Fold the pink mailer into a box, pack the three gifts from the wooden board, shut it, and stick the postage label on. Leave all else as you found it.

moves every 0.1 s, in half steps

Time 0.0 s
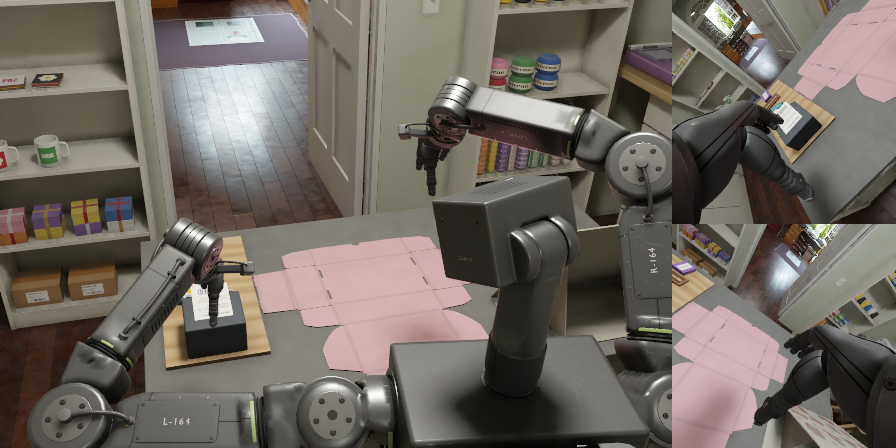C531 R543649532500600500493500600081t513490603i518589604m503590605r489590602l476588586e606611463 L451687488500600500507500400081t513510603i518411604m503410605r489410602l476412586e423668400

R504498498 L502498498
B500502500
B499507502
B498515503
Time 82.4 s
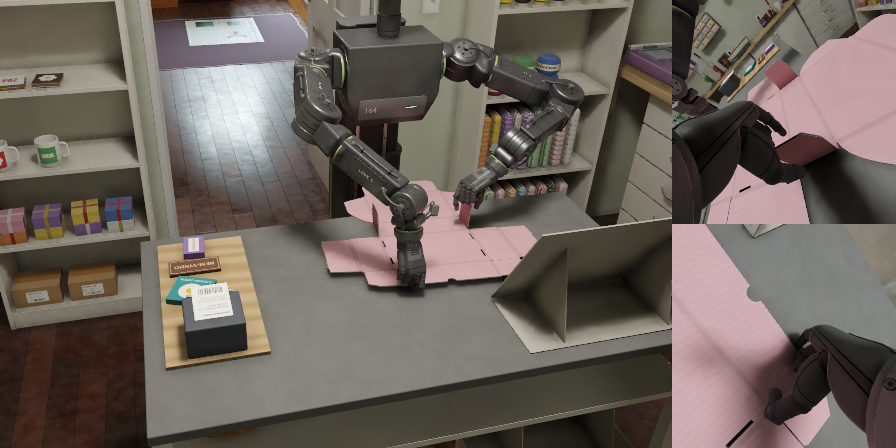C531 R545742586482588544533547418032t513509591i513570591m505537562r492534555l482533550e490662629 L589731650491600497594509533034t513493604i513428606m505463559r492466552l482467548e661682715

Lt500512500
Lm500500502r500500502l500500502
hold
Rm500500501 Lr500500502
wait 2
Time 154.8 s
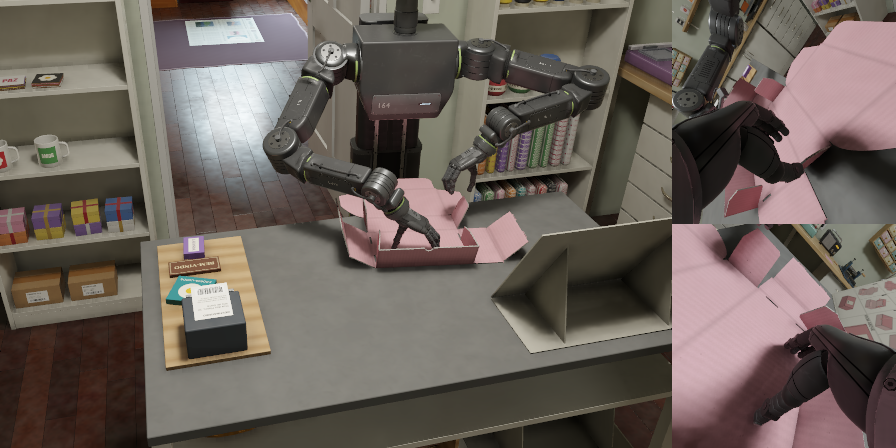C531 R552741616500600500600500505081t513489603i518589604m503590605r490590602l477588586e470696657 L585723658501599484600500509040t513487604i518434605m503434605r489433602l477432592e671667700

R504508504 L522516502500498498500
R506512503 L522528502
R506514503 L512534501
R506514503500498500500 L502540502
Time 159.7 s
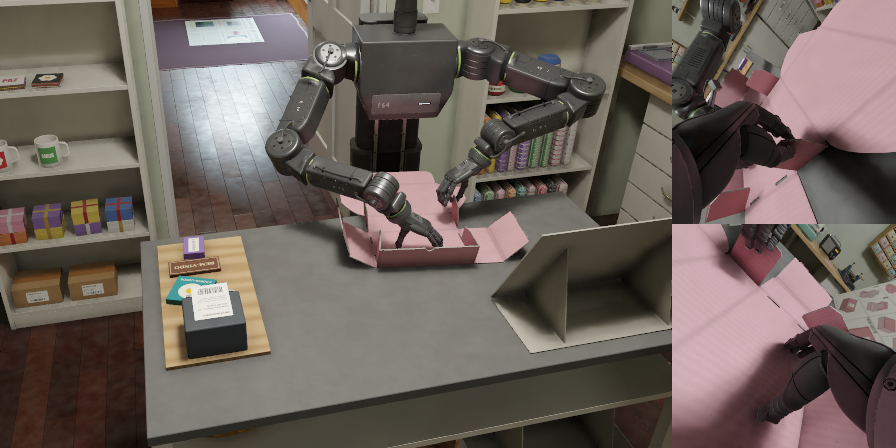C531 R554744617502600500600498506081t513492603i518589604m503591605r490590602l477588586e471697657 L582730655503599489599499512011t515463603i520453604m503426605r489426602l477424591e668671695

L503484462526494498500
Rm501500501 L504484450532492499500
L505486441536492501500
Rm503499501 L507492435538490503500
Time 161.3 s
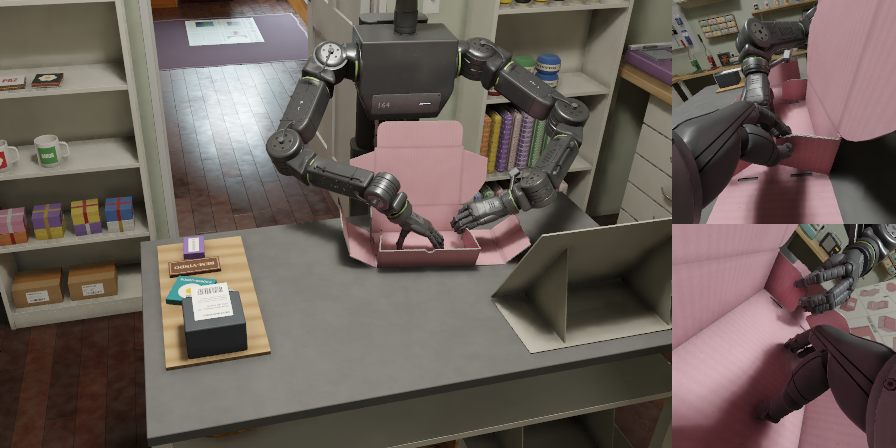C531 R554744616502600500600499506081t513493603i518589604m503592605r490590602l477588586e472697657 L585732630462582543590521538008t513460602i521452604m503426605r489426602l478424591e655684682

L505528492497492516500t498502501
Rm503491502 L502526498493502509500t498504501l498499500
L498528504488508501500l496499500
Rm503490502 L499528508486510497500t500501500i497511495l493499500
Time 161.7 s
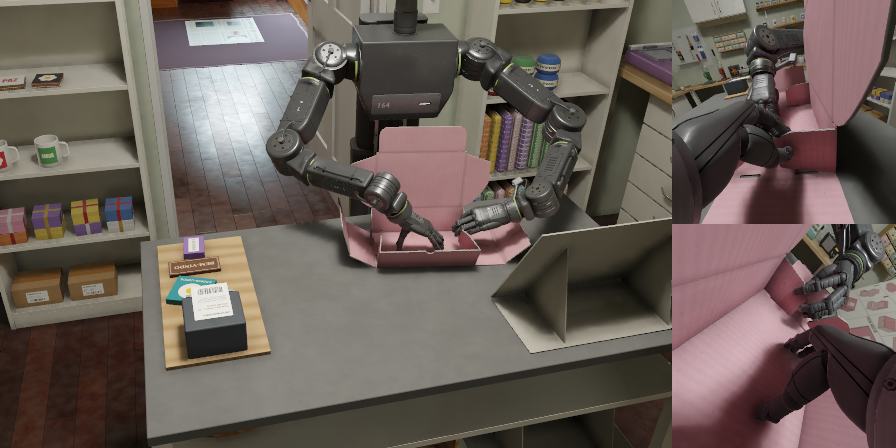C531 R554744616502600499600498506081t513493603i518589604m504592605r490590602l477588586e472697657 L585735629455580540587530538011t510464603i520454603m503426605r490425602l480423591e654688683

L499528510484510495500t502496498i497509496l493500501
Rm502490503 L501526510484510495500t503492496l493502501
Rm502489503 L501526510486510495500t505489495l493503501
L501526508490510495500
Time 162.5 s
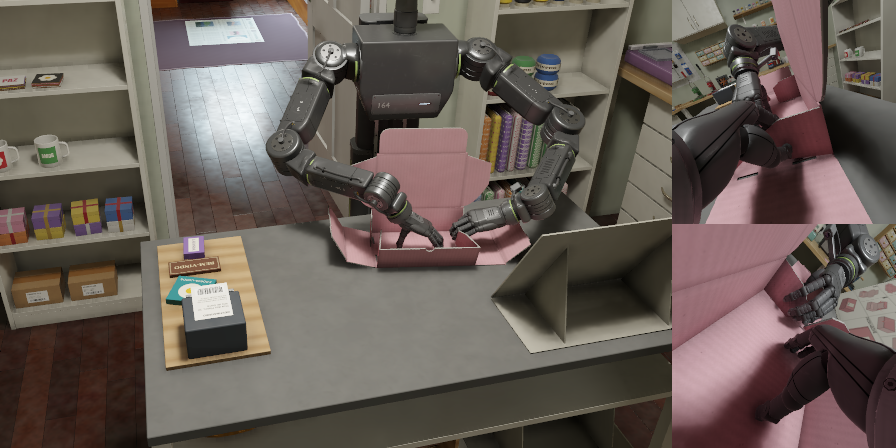C531 R554744616502600500600498506081t513493603i518589604m504591605r490590602l477588586e472698657 L585740630461586532591532525011t511462602i519452604m503426605r490425602l477425591e654689684

Lt503502503l500499500
Lt504497500
Rm501488502 L498508506t504493497
hold
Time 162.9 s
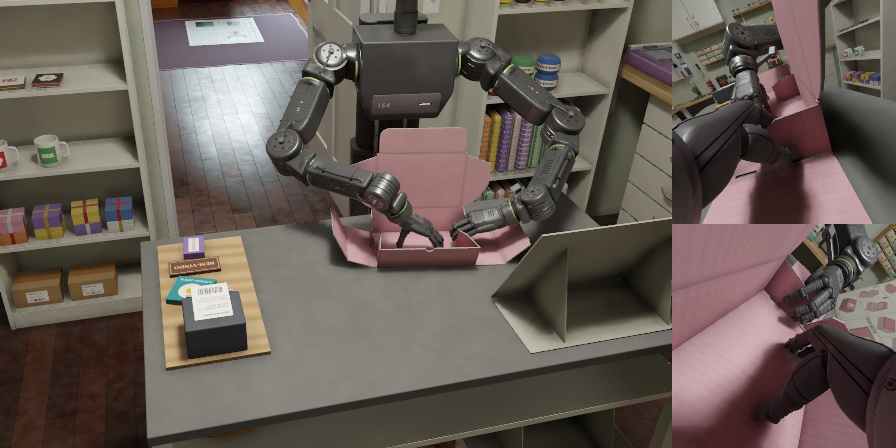C531 R555744616502600500600498506081t513492603i518589604m504591605r490590602l477588586e472698657 L585740630461587532591532525014t512467605i519455603m503426605r490425602l477424591e654689684

Rm500488502
hold
Rm500487502
hold
hold
Rm501487501
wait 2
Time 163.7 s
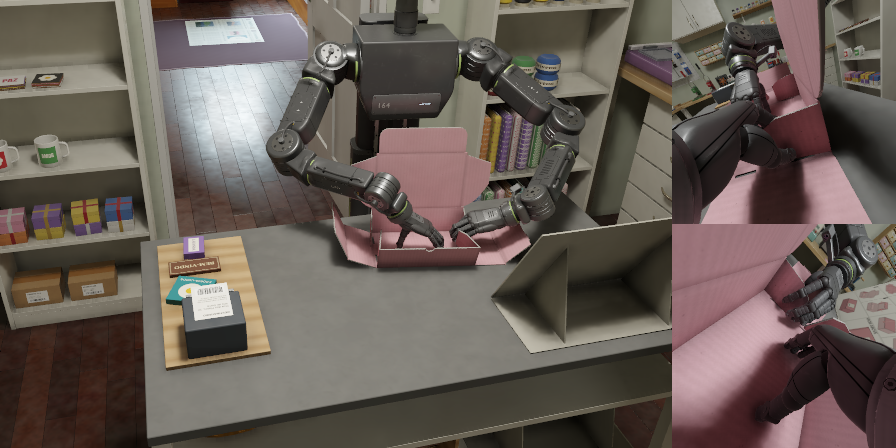C531 R555744617502600500600498506081t513492603i518589604m504590605r490590602l477588586e472698657 L585741630461587532591532525014t512467604i519455603m503426605r490425602l477424591e654689684

Rm500487502
hold
hold
hold
Rt501501500
hold
hold
Rm500486503
hold
hold
hold
hold
hold
hold
hold
hold
Rm501486502
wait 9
Rm500486501
hold
hold
hold
hold
Rm500486502
hold
hold
Rt500501500
hold
hold
hold
Rm500486503
hold
hold
hold
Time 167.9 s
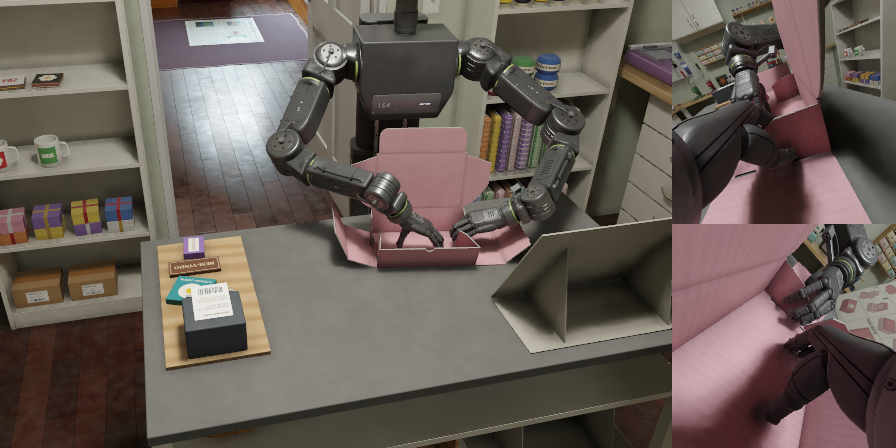C531 R555744617503600500600497507081t513493603i518589604m503590606r490590602l477588586e472698657 L585741631461587532591532525014t512467604i519455603m503426605r490425602l477424591e654689684

hold
hold
hold
hold
Rm501487502
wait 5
Rm500487501
hold
hold
L498494506495504488500
L498484506488508479500
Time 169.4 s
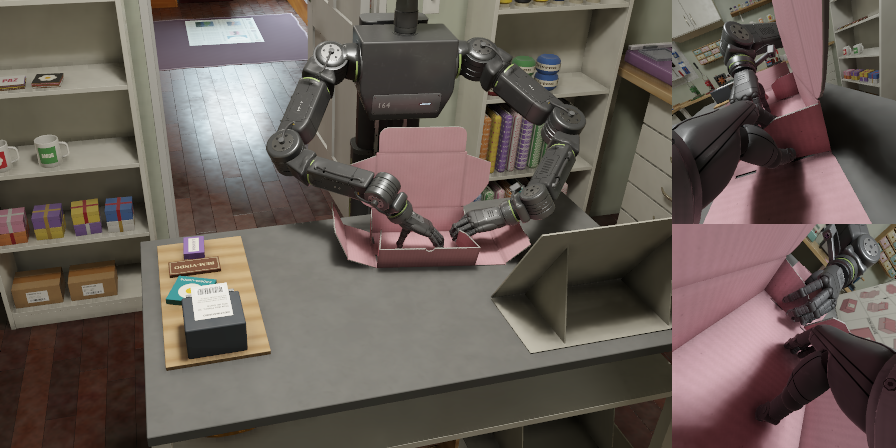C531 R555744617502600500600498507081t513493603i518589604m503589605r490590602l477588586e472698657 L586740631465588531593529524014t512467604i519455603m503426605r490425602l477424591e654689684

L497480508486508475500
L495484508486506477500
Rm501487502 L495488508488504479500e510466495
L495486508488504477500
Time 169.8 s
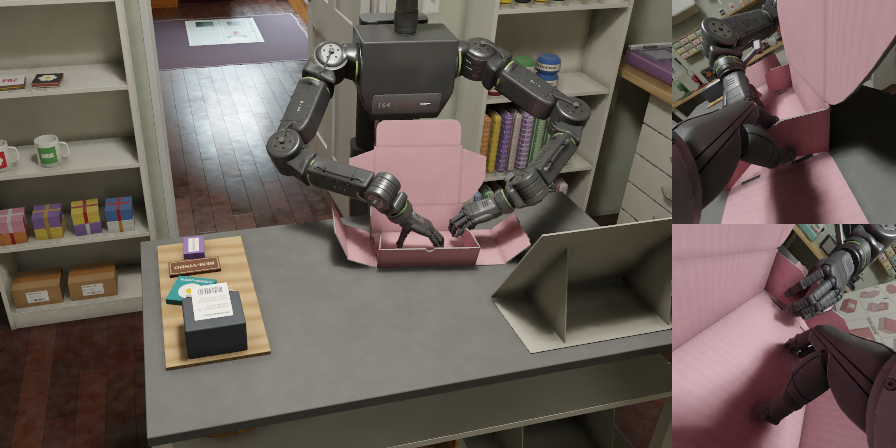C531 R555744617502600500600498506081t513493603i518589604m503589605r490590602l477588586e472698657 L586737632478595524597517518013t513467604i519456603m503426605r490425602l477424591e656683683

L493484515488504471500
L491480519485504465500
L492480521485502465500
L492480521486502471500
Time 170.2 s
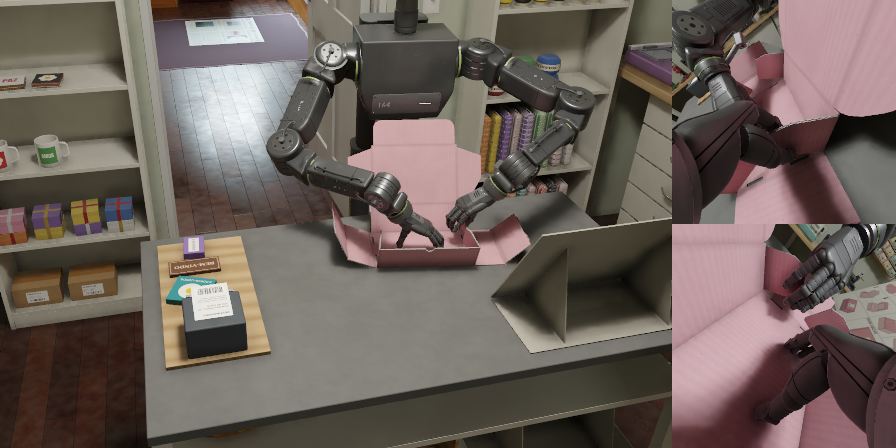C531 R555744617502600500600498506081t513493603i518589604m503590605r490590602l477588586e472697657 L585735635498599516599499516013t513467604i519456603m503426605r490425602l477424591e658676682

L493484519489502483500
Rt499501501m501487503 L495488514493502491500
L497492510
hold
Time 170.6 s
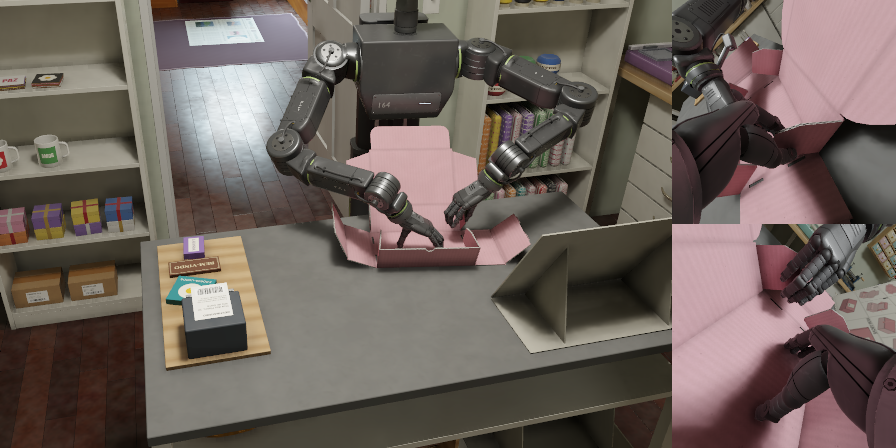C531 R555744617502600500600498506081t513493603i518589604m504589606r490590602l477588586e472697657 L585733637504599511599494515013t514467604i519456603m503426605r490425602l477424591e659672682

Rt499501500 L498494500500500500500
Rm500488502 L498496500
hold
hold
L498498500t500496499i499505498
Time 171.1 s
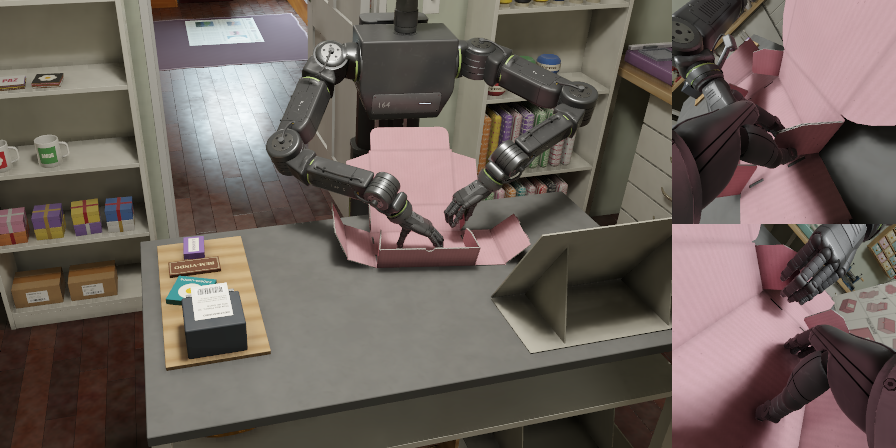C531 R555744617502600500600498506081t513493603i518589604m503589606r490590602l477588586e472697657 L585733637504599511599494515014t514468605i519456603m503426605r490425602l477424591e659672682

Rt500501500 Lt500499500i500501500
Lt500501500i500499500m500499500r500499500l500499500
Lt500501500i500498500m500498500r500498500l500498499
Rm501488501 L498500500t500502500i500498500m500497500r500497500
Lt500502500i500497500m500497500r500497500l500497499
Lt500508500i501491501m500494500r500494500l499494498
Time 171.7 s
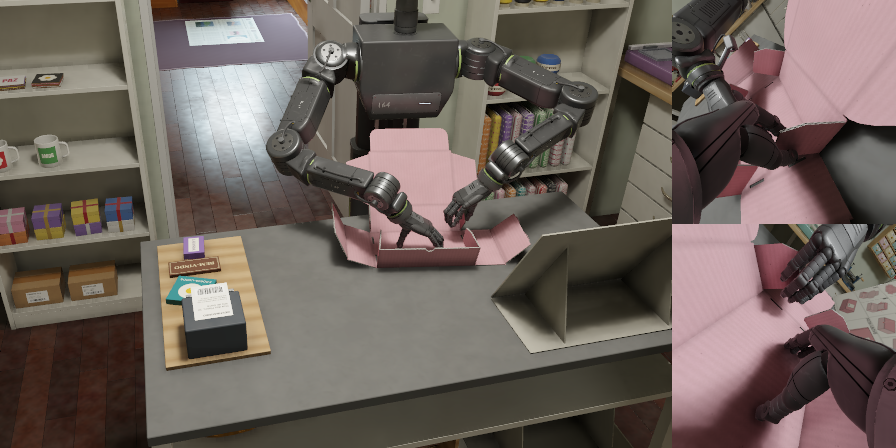C531 R555744617502600500600498506081t513493603i518589604m503589605r490590602l477588586e472697657 L585733637504599511599494515019t513470605i519453603m503423605r489423602l477424591e659672682

Lt500513500i500487502m500497500r500496500
Rt500501500 Lt499512500i499488502m500499500r500499500l500498499
Li499492501m500503500r500503500l500501501
Rm500488502 Lm500504500r500504500l500503501
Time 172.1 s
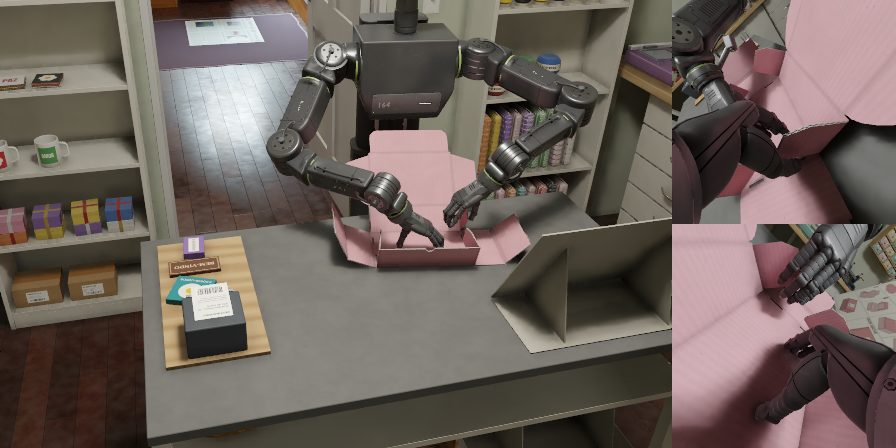C531 R555744617502600500600498506081t513493603i518589604m504590605r490590602l477588586e472697657 L585733637504599511599494515039t513482605i518440605m503421605r489420602l477420590e659672682

Lm500505500r500505500l500503501
Li499499500m500504500r500504500l500503501
Lm500504500r500504500l500504501
L498496504m500504500r500504500l500504501
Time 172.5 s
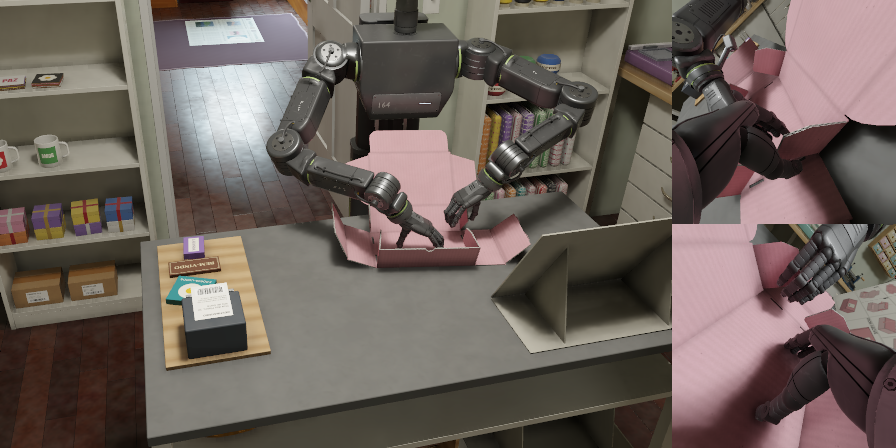C531 R555744617502600500600498506081t513493603i518589604m503590605r490590602l477588586e472697657 L585733637504599511599494515039t513483605i518438605m503426605r490425602l477424591e659672682

L497486516m500505500r500505500
L496476530m500505500r500505500l500502500
L495468541m500505500r500505500l499502500
L495468541m500505500r500505500l500505500
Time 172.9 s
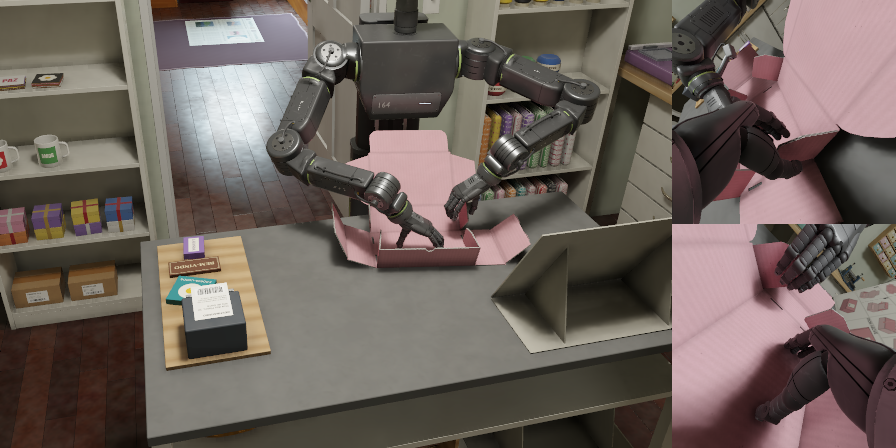C531 R555744617502600500600498506081t513493603i518589604m503590605r490590602l477588586e472697657 L585730641504599511599494515036t513483605i517438605m503432605r490431602l477428592e661671685

L496476528m500505500r500504500
Rm501488503 Lm500504500r500504500l500505500
Ll500504500
hold
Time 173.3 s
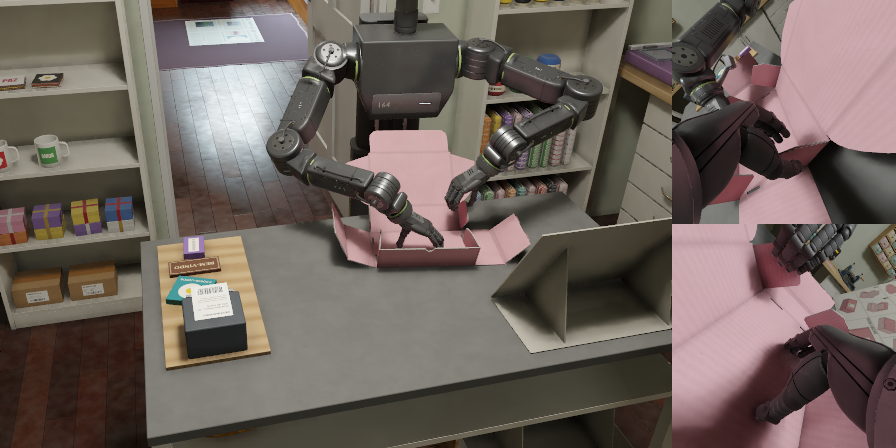C531 R555744617502600500600498506081t513493603i518589604m503590605r490590602l477588586e472697657 L585727645504599511599494515033t513483605i517438605m503437605r490436602l477434592e663669686

Rt501500500
hold
Rm500488502
L496500500
L494500500
hold
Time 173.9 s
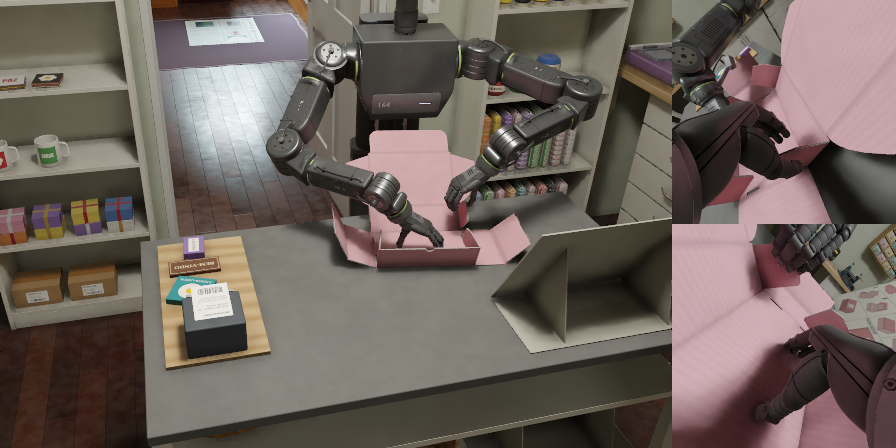C531 R555744617503600500600497506081t513493603i518589604m503590606r490590602l477588586e472697657 L584727645504599511599494515033t513483605i517438605m503437605r490437602l477435592e663669686

hold
hold
hold
Rm500489501
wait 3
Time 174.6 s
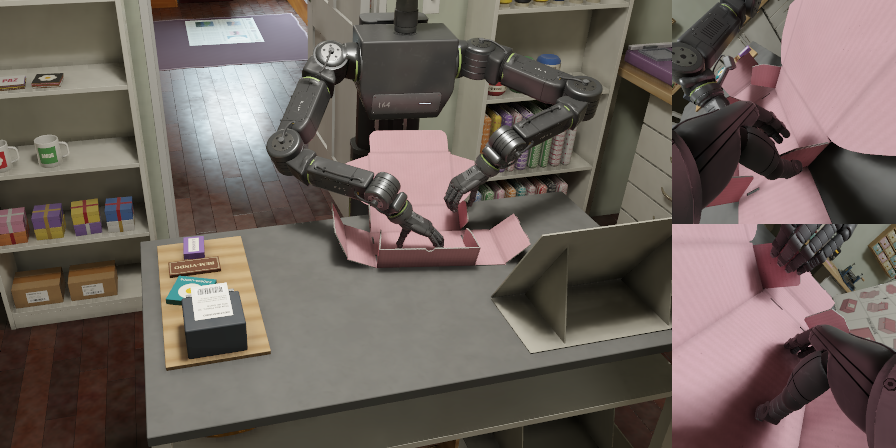C531 R555744617502600500600498507081t513493603i518589604m503590605r490590602l477588586e472697657 L584727645504599511599494515033t513483605i517438605m503437605r490437602l477435592e663669686

hold
hold
hold
hold
Rm500489502
hold
hold
hold
hold
Rm501489503
hold
hold
Rt500501500
hold
hold
Rm500488502
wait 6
Rm500488501
hold
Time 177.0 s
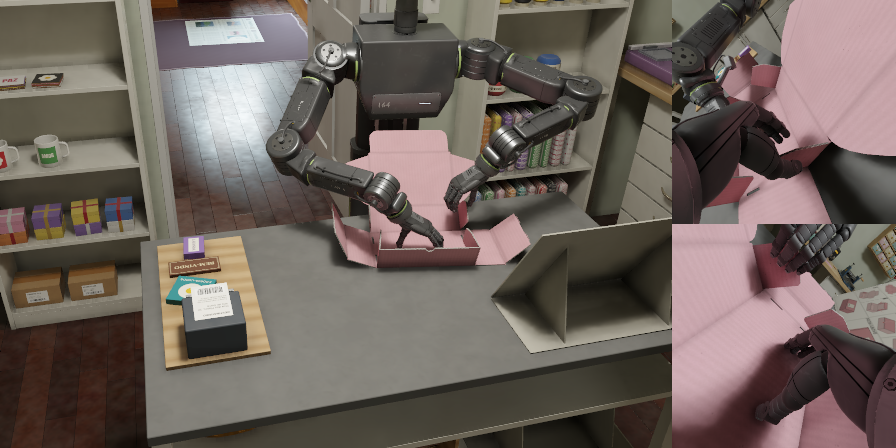C531 R555744617502600500600498506081t513493603i518589604m503590605r490590602l477588586e472697657 L584727645504599511599494515033t513483605i517438605m503437605r490437602l477435592e663669686

Rt499500500
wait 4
Rm500489502
hold
hold
hold
Rm501489503
hold
hold
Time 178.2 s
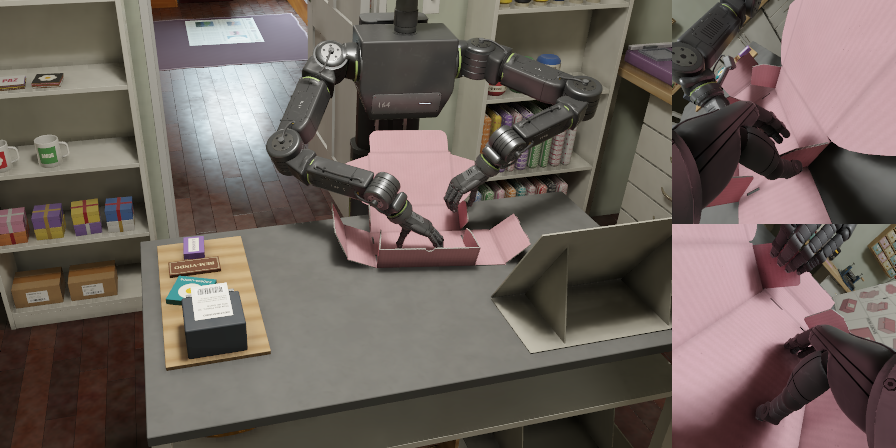C531 R555744617502600500600498506081t513493603i518589604m503590605r490590602l477588586e472697657 L584727645504599511599494515033t513483605i517438605m503437605r490437602l477435592e663669686

hold
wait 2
L502500496500502500500
Rt500501500m500489502 L505498492500502502500
L509498489502502502500
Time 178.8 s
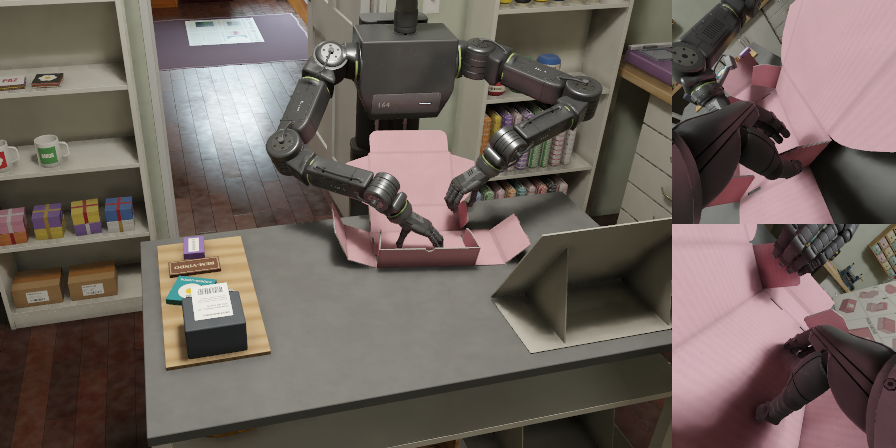C531 R555744617503600500600498506081t513493603i518589604m503590605r490590602l477588586e472697657 L585727644503599512599495514033t513483605i517438605m503437605r490437602l477435592e662670686

L509500489502502502500
L505500494
hold
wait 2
Lt500498499i500501500m500498500r500498500l500498500
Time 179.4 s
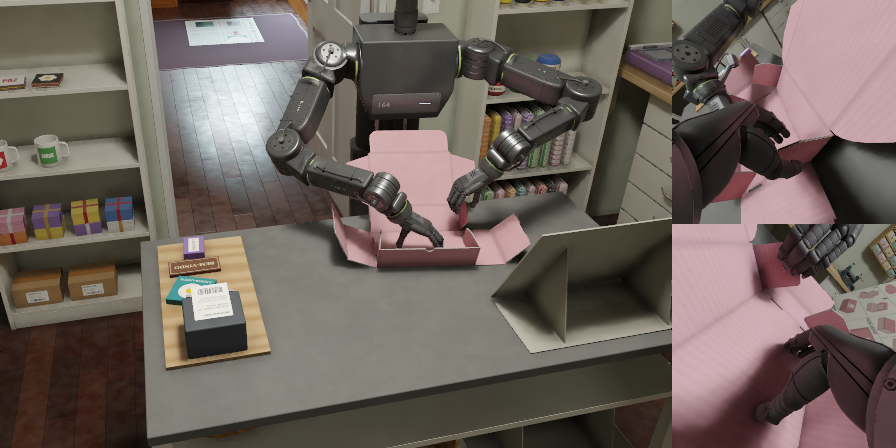C531 R555744617502600500600498506081t513493603i518589604m503590605r490590602l477588586e472697657 L586727643503599512599495514033t513483605i517438605m503437605r490437602l477435592e662670686

Rt501500500m500489501 Lt501486500i501506501m500490501r500488500l502498500
Lt502484499i501508500m500490501l502497500
Lt502484499i501509499m500490500r500489500l501497500
Lt502489498i500511497m500492499r500493499l500497500
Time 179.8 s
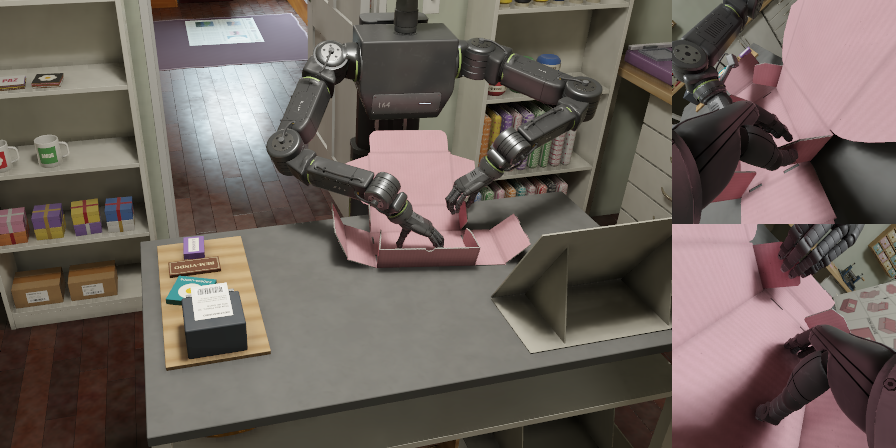C531 R555744617502600500600498507081t513493602i518589604m503590605r490590602l477588586e472697657 L586727643503599512599495514018t514467604i518447605m503426606r490424603l479431592e662670686

Li499510497m500494499l500497500
Li499509498r500498500l500497500
Lt500496499i499508498l500497500
Lt500493497i500508498l499497500
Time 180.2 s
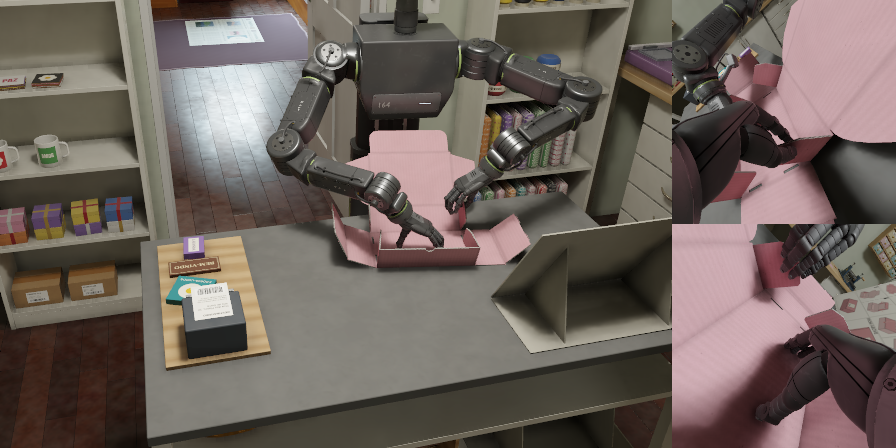C531 R555744617502600500600498507081t513493602i518589604m503590605r490590602l477588586e472697657 L586727643503599512599495514015t515465604i518454604m503422605r489421602l479427592e662670686

Lt500490496i500510496l499496499
Rm501489503 Lt499489496i499511495l499495499
Lt499488495l499495499
Lt499487495
